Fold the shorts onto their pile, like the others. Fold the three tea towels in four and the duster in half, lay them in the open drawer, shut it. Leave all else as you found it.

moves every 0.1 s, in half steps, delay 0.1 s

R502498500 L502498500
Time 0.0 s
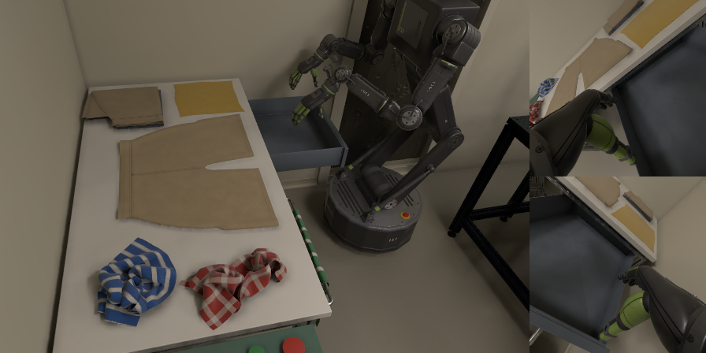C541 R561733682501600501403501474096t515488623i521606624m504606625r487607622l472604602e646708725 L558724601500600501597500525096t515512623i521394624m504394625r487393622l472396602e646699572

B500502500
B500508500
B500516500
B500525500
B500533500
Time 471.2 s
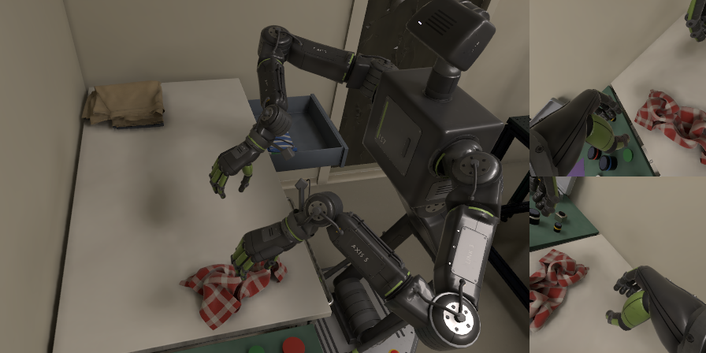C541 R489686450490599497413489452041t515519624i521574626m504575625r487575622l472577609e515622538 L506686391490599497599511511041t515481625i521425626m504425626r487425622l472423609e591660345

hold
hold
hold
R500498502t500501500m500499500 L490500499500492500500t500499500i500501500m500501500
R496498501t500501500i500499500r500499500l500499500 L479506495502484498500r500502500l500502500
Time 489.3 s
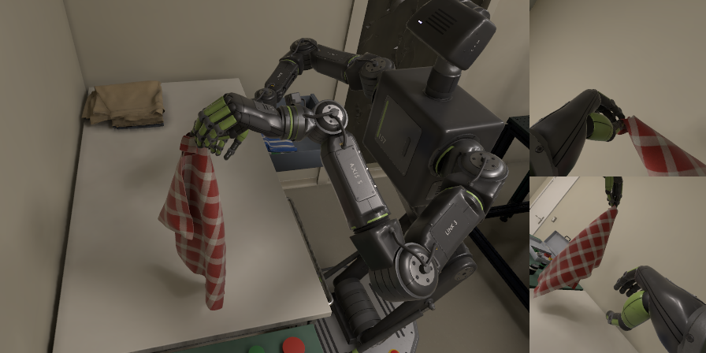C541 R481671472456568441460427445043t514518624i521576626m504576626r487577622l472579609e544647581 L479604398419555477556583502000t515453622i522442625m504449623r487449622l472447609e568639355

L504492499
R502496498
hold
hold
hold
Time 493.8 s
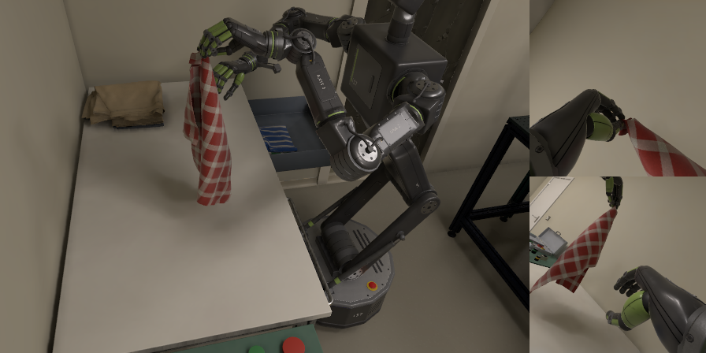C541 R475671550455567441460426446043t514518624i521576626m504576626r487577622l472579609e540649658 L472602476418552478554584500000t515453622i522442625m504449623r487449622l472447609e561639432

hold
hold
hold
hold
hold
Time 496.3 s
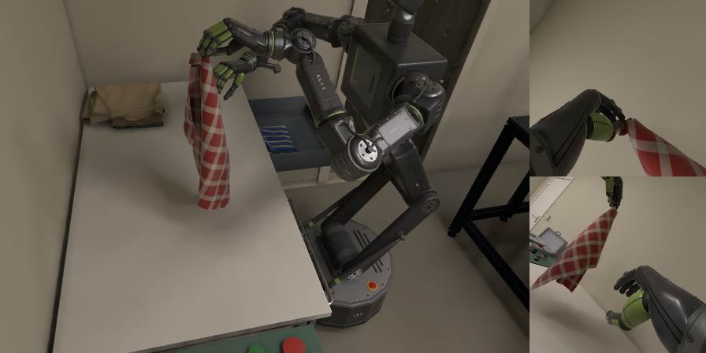C541 R475671550455567441460426446043t514518624i521576626m504576626r487577622l472579609e540649658 L472602476418552478554584500000t515453622i522442625m504449623r487449622l472447609e561639432

hold
hold
hold
hold
hold
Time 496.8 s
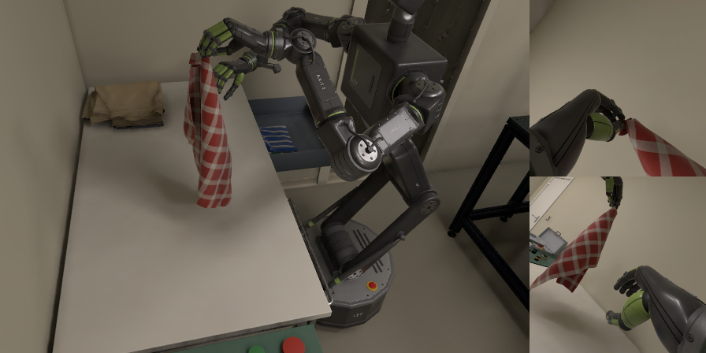C541 R475671550455567441460426446043t514518624i521576626m504576626r487577622l472579609e540649658 L472602476418552478554584500000t515453622i522442625m504449623r487449622l472447609e561639432

hold
hold
hold
hold
hold
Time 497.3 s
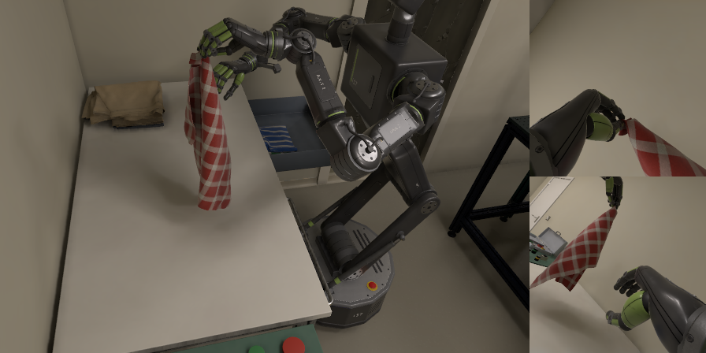C541 R475671550455567441460426446043t514518624i521576626m504576626r487577622l472579609e540649658 L472602476418552478554584500000t515453622i522442625m504449623r487449622l472447609e561639432

hold
hold
hold
hold
hold
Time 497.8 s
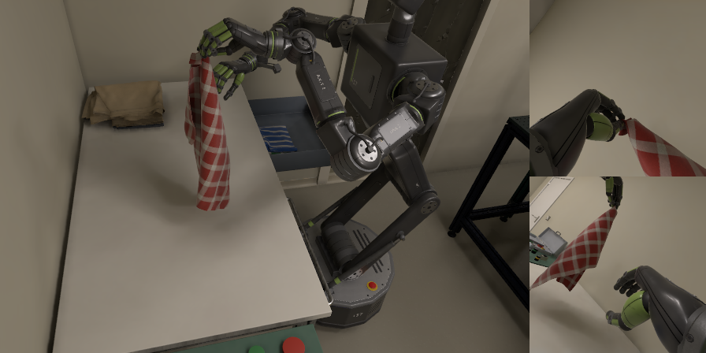C541 R475671550455567441460426446043t514518624i521576626m504576626r487577622l472579609e540649658 L472602476418552478554584500000t515453622i522442625m504449623r487449622l472447609e561639432

hold
hold
hold
hold
hold
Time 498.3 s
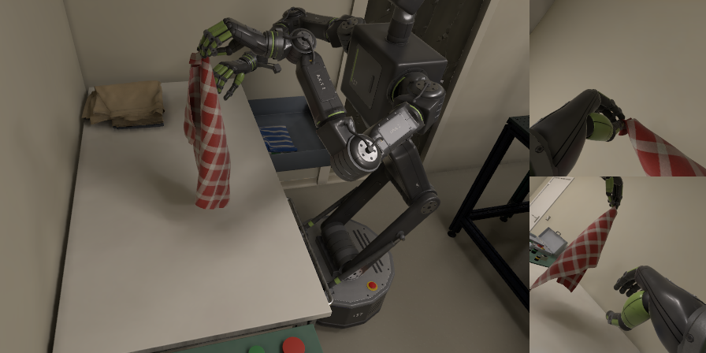C541 R475671550455567441460426446043t514518624i521576626m504576626r487577622l472579609e540649658 L472602476418552478554584500000t515453622i522442625m504449623r487449622l472447609e561639432

hold
hold
hold
hold
hold
hold
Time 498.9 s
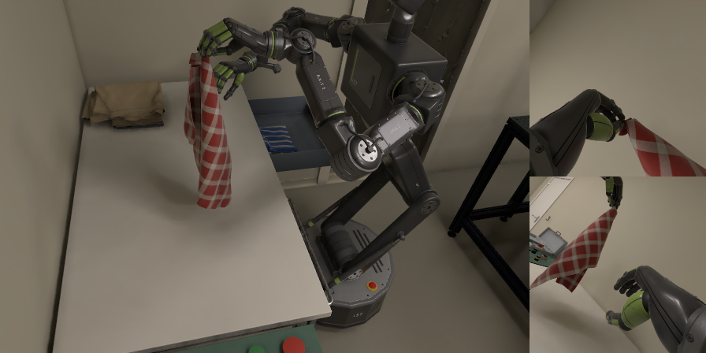C541 R475671550455567441460426446043t514518624i521576626m504576626r487577622l472579609e540649658 L472602476418552478554584500000t515453622i522442625m504449623r487449622l472447609e561639432

hold
hold
hold
hold
hold
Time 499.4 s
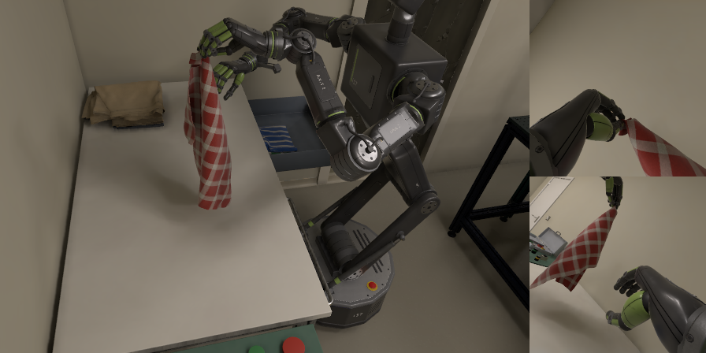C541 R475671550455567441460426446043t514518624i521576626m504576626r487577622l472579609e540649658 L472602476418552478554584500000t515453622i522442625m504449623r487449622l472447609e561639432

hold
hold
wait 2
L502498498500506500500
L502498498500512500500
L503498496500518500500
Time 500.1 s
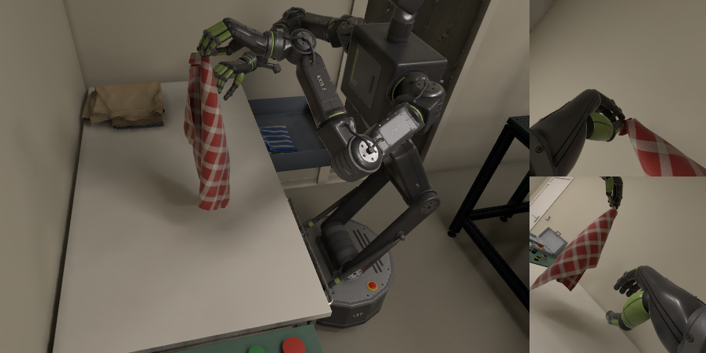C541 R475671550455567441460426446043t514518624i521576626m504576626r487577622l472579609e540649658 L472602477417552482554584497000t515453622i522442625m504449623r487449622l472447609e562639431

L501498494500522500500
L501498494500524500500
L501498494500526500500
L501498496500526500500
L501496496502524502500
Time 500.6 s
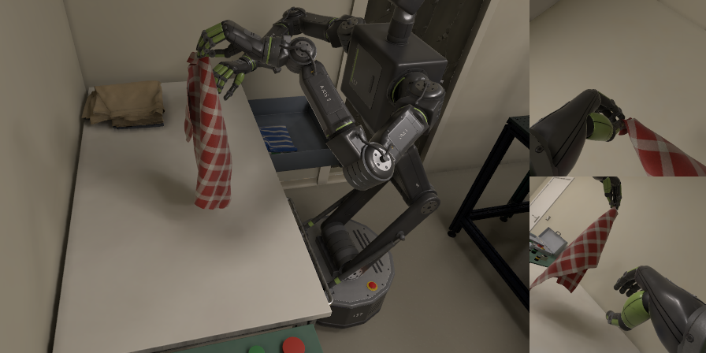C541 R475671550455567441460426446043t514518624i521576626m504576626r487577622l472579609e540649658 L471603476415553499552584486000t515453622i522442625m504449623r487449622l472447609e567640426

L501498496502524500500
L501498496500526500500
L501498496500526500500
L501498496500526500500m500502499
L498498498500526500500
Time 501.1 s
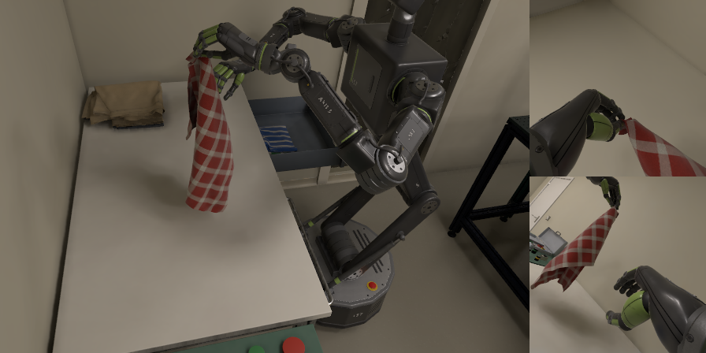C541 R475671550455567441460426446043t514518624i521576626m504576626r487577622l472579609e540649658 L470603476417553519548584474000t515453622i523442625m504449623r487449622l472447609e573638422

L499498496500524500500
L499498496500524500500
L498496498500524500500
L498498498500526500500
L498500500500526500500
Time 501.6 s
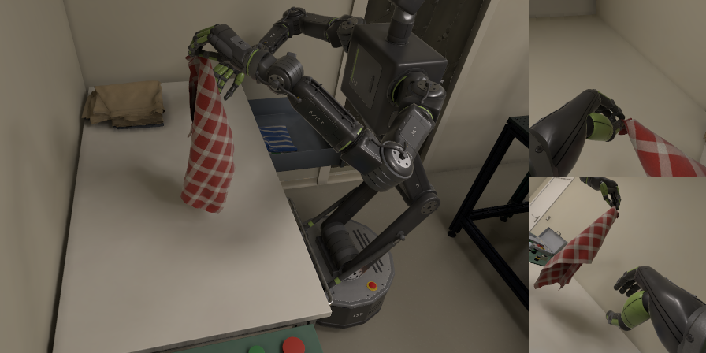C541 R475671550455567441460426446043t514518624i521576626m504576626r487577622l472579609e540649658 L469602476424553537541584464000t515453622i523443625m504449623r487449622l472447609e575635421

L498498500500526500500
L500496500500526500500
L500498500500520500500e475506519
L502498500500514500500
L504498501500508500500
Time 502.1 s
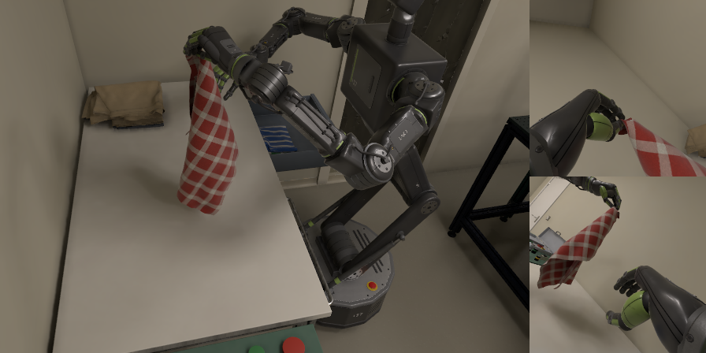C541 R475671550455567441460426446043t514518624i521576626m504576626r487577622l472579609e540649658 L468603476434553553532584456000t515453622i523443625m504449623r487449622l472447609e567640426

hold
hold
hold
hold
hold
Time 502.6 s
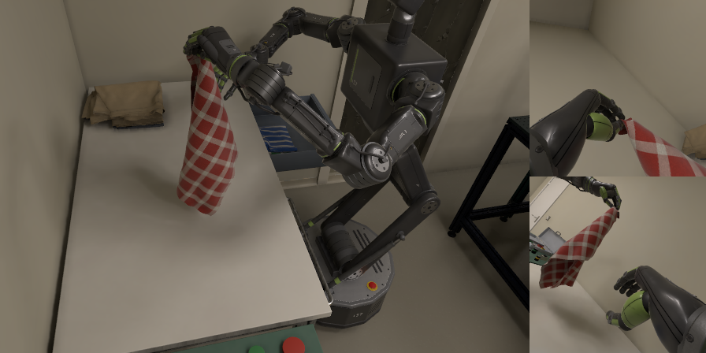C541 R475671550455567441460426446043t514518624i521576626m504576626r487577622l472579609e540649658 L469602476435553555531584456000t515453622i523443625m504449623r487449622l472447609e566640427

hold
hold
hold
hold
hold
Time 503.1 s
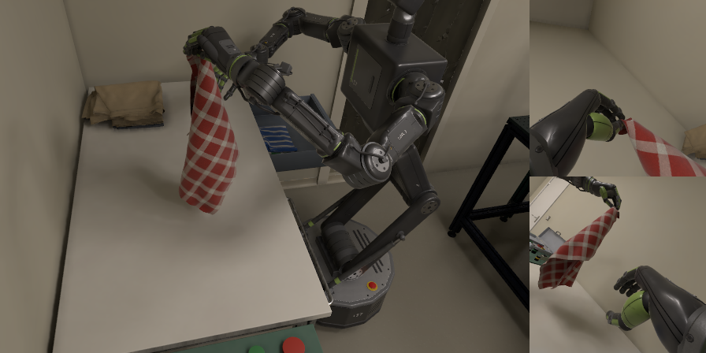C541 R475671550455567441460426446043t514518624i521576626m504576626r487577622l472579609e540649658 L469602476435553555531584456000t515453622i523443625m504449623r487449622l472447609e566640427

hold
hold
hold
hold
hold
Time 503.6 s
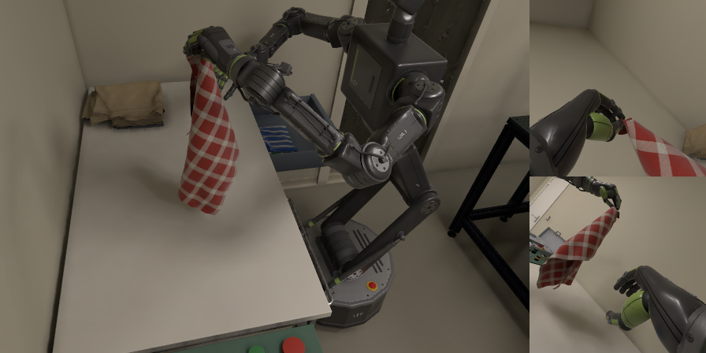C541 R475671550455567441460426446043t514518624i521576626m504576626r487577622l472579609e540649658 L469602476435553555531584456000t515453622i523443625m504449623r487449622l472447609e566640427

hold
hold
hold
hold
hold
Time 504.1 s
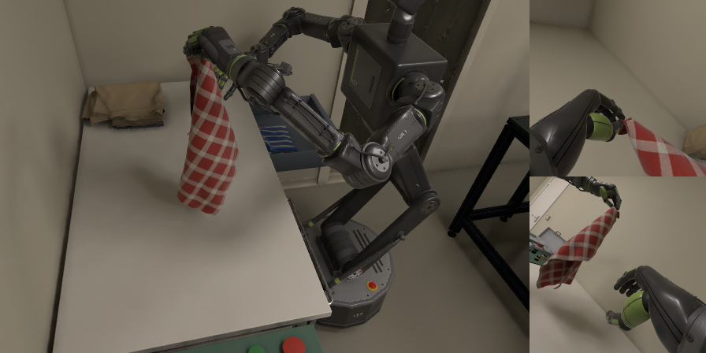C541 R475671550455567441460426446043t514518624i521576626m504576626r487577622l472579609e540649658 L469602476435553555531584456000t515453622i523443625m504449623r487449622l472447609e566640427

hold
hold
hold
hold
hold
hold
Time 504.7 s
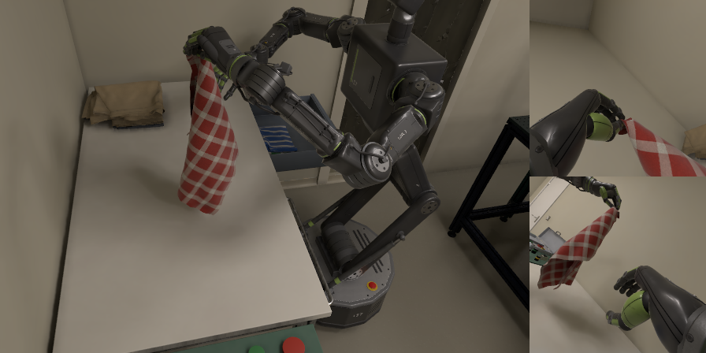C541 R475671550455567441460426446043t514518624i521576626m504576626r487577622l472579609e540649658 L469602476435553555531584456000t515453622i523443625m504449623r487449622l472447609e566640427

hold
hold
hold
hold
hold
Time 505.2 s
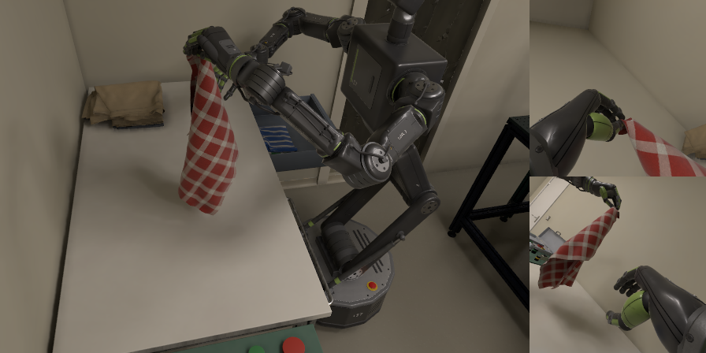C541 R475671550455567441460426446043t514518624i521576626m504576626r487577622l472579609e540649658 L469602476435553555531584456000t515453622i523443625m504449623r487449622l472447609e566640427

hold
hold
hold
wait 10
R506498501495502495500t501499500
R510498501489506492500
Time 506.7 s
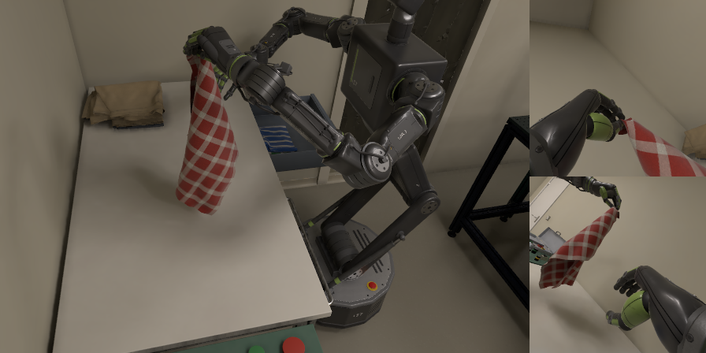C541 R475671550455567441460426446043t515518624i521576626m504576626r487577622l472579609e540649658 L469602476435553555531584456000t515453622i523443625m504449623r487449622l472447609e566640427

R512500504484510487500
R514500504478512483500t500499500i500501500
R514500500476514482500
R514502498476514482500
R515504496476514482500
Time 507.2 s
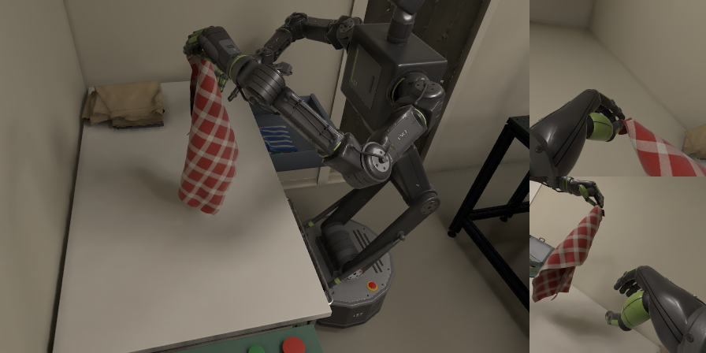C541 R478671550458561433444424466044t515517624i521577626m504576626r487577622l472579609e544657659 L469602476435553555531584456000t515453622i523443625m504449623r487449622l472447609e566640427

R513506496476514482500m500501500r500501500l501501500
R513506492474512482500
R513506492476512482500
R514506490477514480500e500528486
R512506488477514480500e499530482
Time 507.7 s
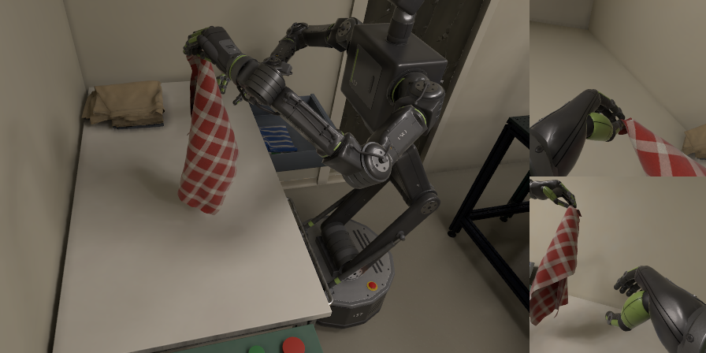C541 R481673548459553426430430488045t515517624i521577626m504577626r487577622l473579609e546664657 L469602476435553555531584456000t515453622i523443625m504449623r487449622l472447609e566640427

R512508486476514482500e499538478
R512510486476514482500
R511510483476512482500
R511510481476512482500t500499500i500501500r500501500l500501500
R511512479476514482500
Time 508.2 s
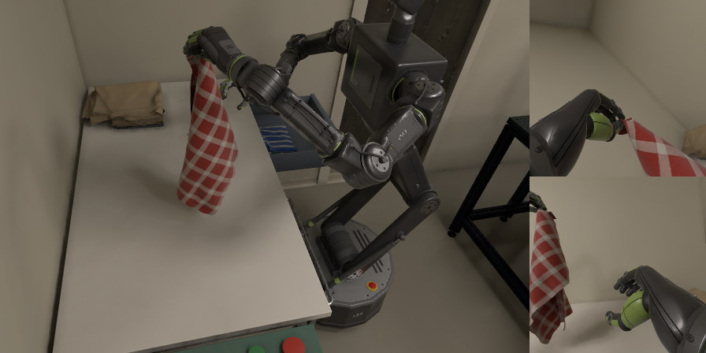C541 R484675544458543420419443513045t515517624i521577626m504577626r487577622l473580609e547674652 L469602476435553555531584456000t515453622i523443625m504449623r487449622l472447609e566640427

R511512479477514480500
R511512477477514480500
R511512477476512482500m500501500e504544456
R512512475476512482500e507542454
R512514475476514482500e512544449
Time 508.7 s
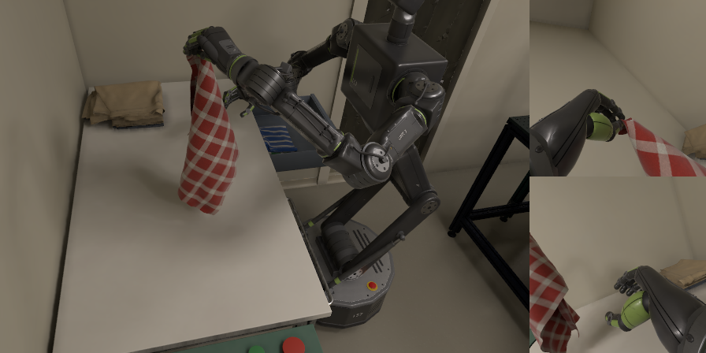C541 R486679538454532417413464534046t515516624i521578626m504577626r487578622l473580609e549688641 L469602476435553555531584456000t515453622i523443625m504449623r487449622l472447609e566640427

R512514473478514483500
R510516471478512483500t500499500
R510516471476512482500
R511516469476514482500
R509516465482510485500
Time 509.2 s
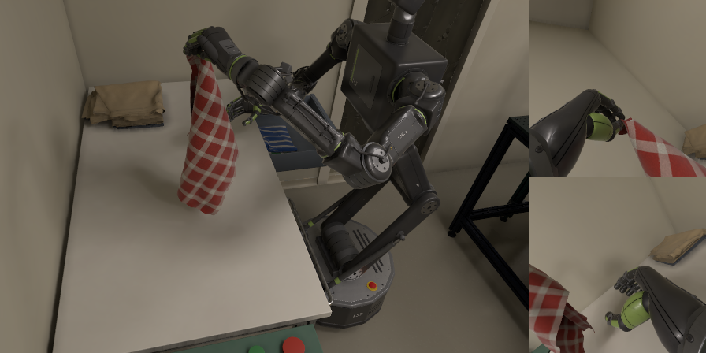C541 R489683530448522417414489551047t515516624i521578626m504578626r487578622l473580609e553700626 L469603476435553555531584456000t515453622i523443625m504449623r487449622l472447609e566640427

R502518456489506490500e504522444
R489526440495504495500e492516434
R479530426e486512427
R479526434
R485518453
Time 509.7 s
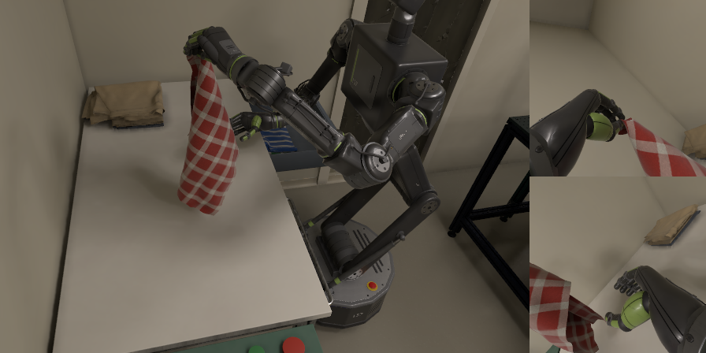C541 R487690515445518419417501556047t515515624i521578626m504578626r487578622l473580609e554706608 L469603476435553555531584456000t515453622i523443625m504449623r487449622l472447609e566640427

R493508477
L503496505
hold
hold
hold
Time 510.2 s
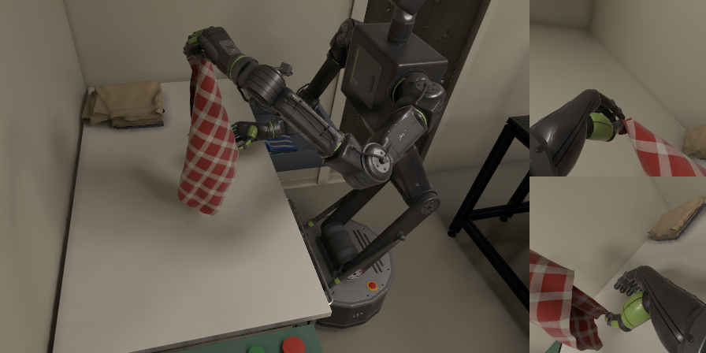C541 R485693508445518419417501556047t515515624i521578626m504578626r487578622l473580609e554707602 L469602476435553555531584456000t515453622i523443625m504449623r487449622l472447609e566640427

hold
R501498504
R499498506
hold
hold
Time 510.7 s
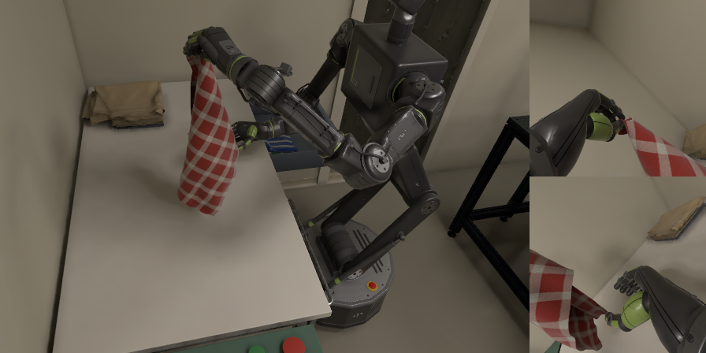C541 R484693509445518419417501556047t515515624i521578626m504578626r487578622l473580609e554707602 L469602476435553555531584456000t515453622i523443625m504449623r487449622l472447609e566640427

hold
hold
hold
hold
hold
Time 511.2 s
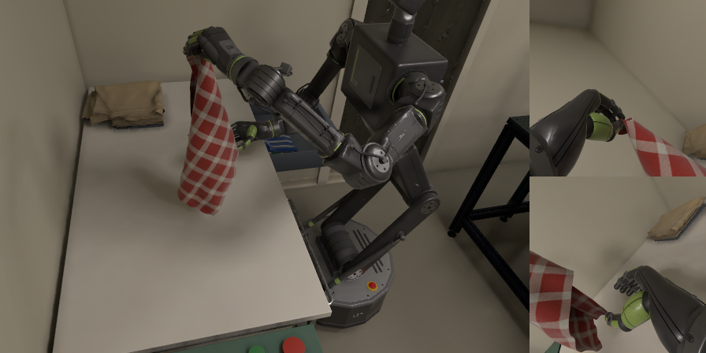C541 R484693509445518419417501556047t515515624i521578626m504578626r487578622l473580609e554707602 L469602476435553555531584456000t515453622i523443625m504449623r487449622l472447609e566640427

Rt500501500m500499500
R497500495
R492500487i500499500r500498500l500498500
R485502476t500505500i500496500m500498500
R480504469t500503500i500497500m500497500r500497500l500497500
R479506467t500507499i500496499m500497499e482492469
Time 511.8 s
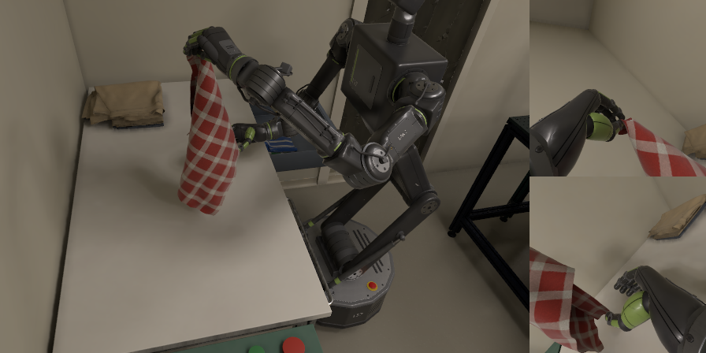C541 R482694505445518419417501556045t515517624i521577626m504577626r487577622l473579609e553707598 L469602476435553555531584456000t515453622i523443625m504449623r487449622l472447609e566640427

R479506467498500502500t500502500i500498500m500497500r500497500l500497500e480492469
R478504469t500505499i500496499
R482504469t500498500i500501500m500501500r500498500l500498500
R485504476t500505500i500497500m500499500
R490502482t500497501i500501501
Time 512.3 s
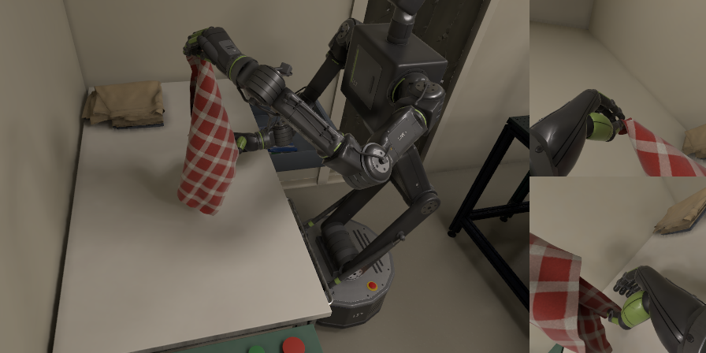C541 R476696496445517418417501556035t515523624i521572625m504573625r487574622l473576609e549705589 L469603476435553555531584456000t515453622i523443625m504449623r487449622l472447609e566640427

R495498493t500504500i500497500m500497500
Rt500498500i500501500m500499500
Rt500499500
R502498502
hold
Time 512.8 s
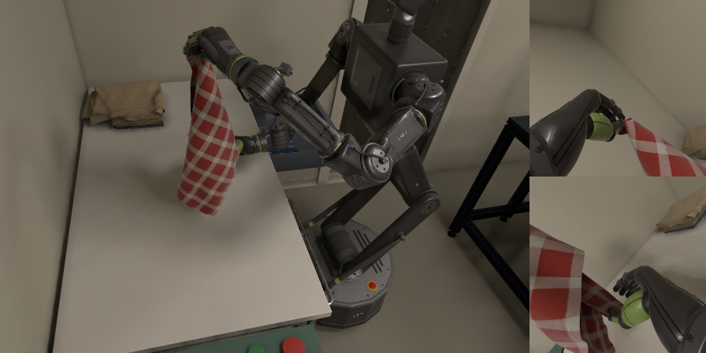C541 R474696493445517418417501556034t515523624i521572625m504572625r487573622l473575609e548704587 L469602476435553555531584456000t515453622i523443625m504449623r487449622l472447609e566640427

Rt500500501i500499500m500499500r500499500l500499500
Rt500504500i500495500m500495500r500495500l500495500
Rt500505500r500495500
Rt500506500i500495500m500495500r500495500l500495500
Rt500505500i500495500m500495500r500495500l500495500
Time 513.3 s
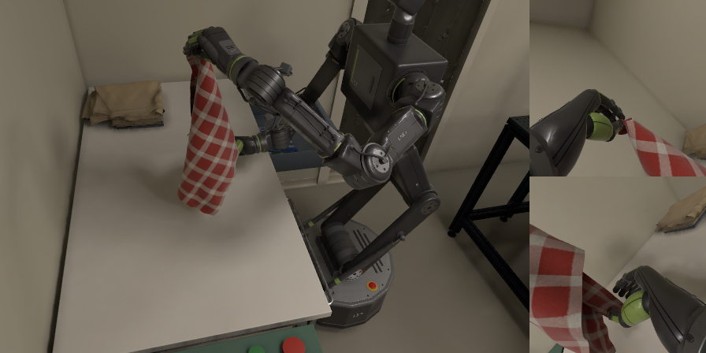C541 R474696493445517418417501556027t515525624i521568625m504568625r487569622l473571609e548704586 L469602476435553555531584456000t515453622i523443625m504449623r487449622l472447609e566640427

Rt500504500r500496500
Rt500504499m500499500r500497500l500497500
Rt501511497i500494498m500497499
Rt500504499i500498499m500499499r500497500l500497500
Rt500507498i500496499m500497499r500494500l500494500
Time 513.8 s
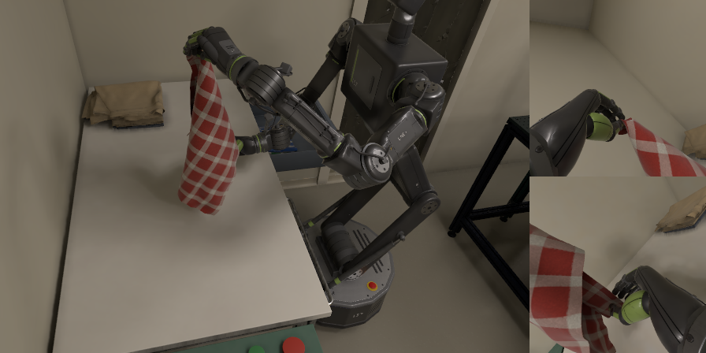C541 R474696493445517418417501556013t516534623i521561624m504563625r487564622l472566609e548704586 L469602476435553555531584456000t515453622i523443625m504449623r487449622l472447609e566640427

Rt499499502i500499502m500496501l500495500
Ri500499501m500497501r500495500l500495500
Rt500499502i500497501m500496501r500494500l500495500
Rt500503501i500494500m500495500l500495500
Rt500505500m500495500r500494500l500495500
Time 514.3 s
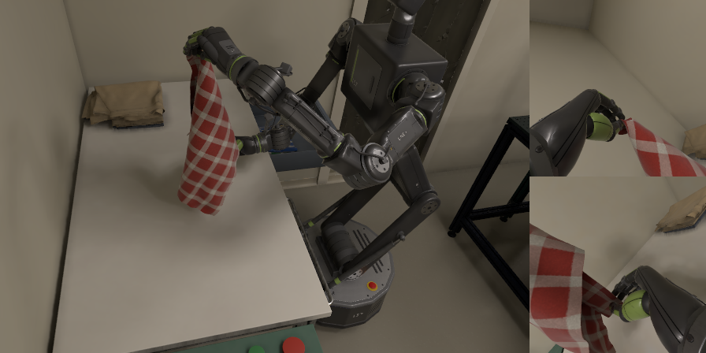C541 R474696493445517418417501556008t515535625i521559626m504558626r487556622l472558609e548704586 L469602476435553555531584456000t515453622i523443625m504449623r487449622l472447609e566640427

Rt500506500i500493500m500494500l500496500
Rt500504499i500496499m500499499
Rt501511496i500493497m500497498r500495500l500495500
Rt502521492i499487495m500494497l500495500
Rt503527489i499487494m500492497
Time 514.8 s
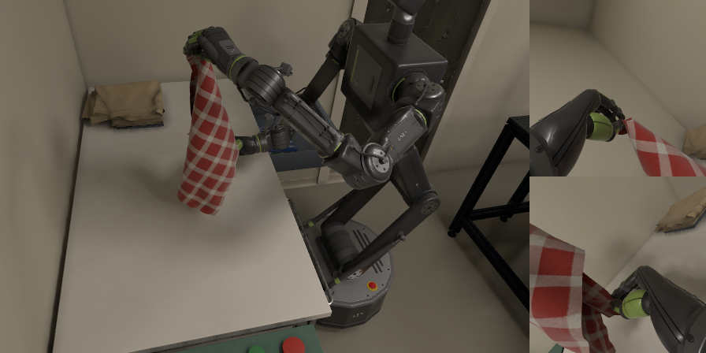C541 R474696493445517418417501556000t515539625i521551626m504553625r487549622l472552610e548704586 L469602476435553555531584456000t515453622i523443625m504449623r487449622l472447609e566640427

hold
hold
Ri497487494m501494498
Rt502524490
hold
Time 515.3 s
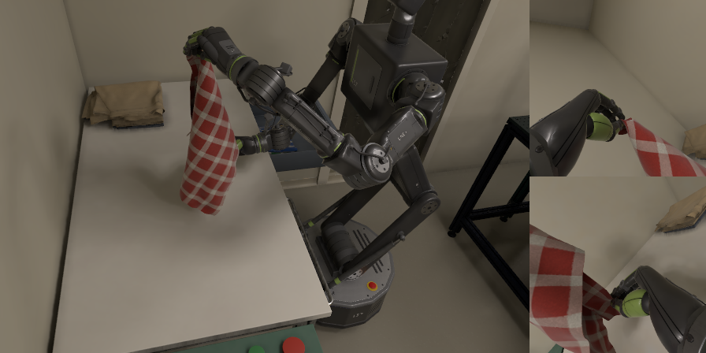C541 R474696493445517418417501556000t515543624i521552626m504551625r487547622l472549609e548704586 L469602476435553555531584456000t515453622i523443625m504449623r487449622l472447609e566640427

hold
hold
hold
hold
hold
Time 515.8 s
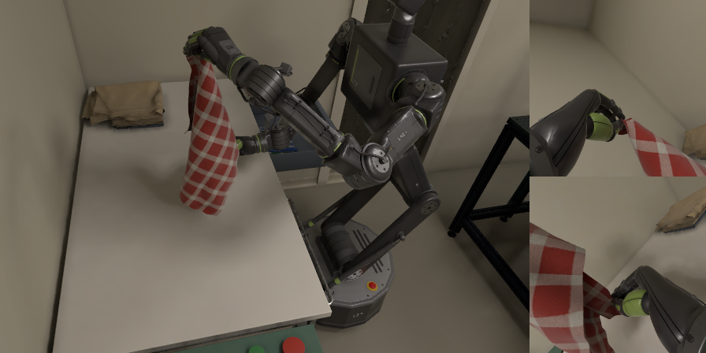C541 R474696493445517418417501556000t514543624i520553626m504551625r487547622l472549609e548704586 L469602476435553555531584456000t515453622i523443625m504449623r487449622l472447609e566640427

hold
hold
hold
hold
hold
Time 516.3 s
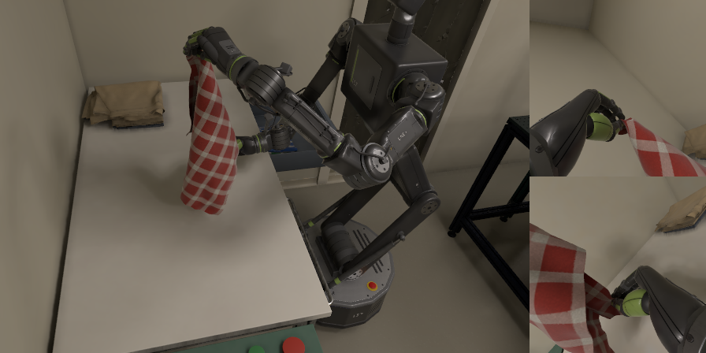C541 R474696493445517418417501556000t514543624i520553626m504551625r487547622l472549609e548704586 L469602476435553555531584456000t515453622i523443625m504449623r487449622l472447609e566640427

hold
hold
hold
hold
hold
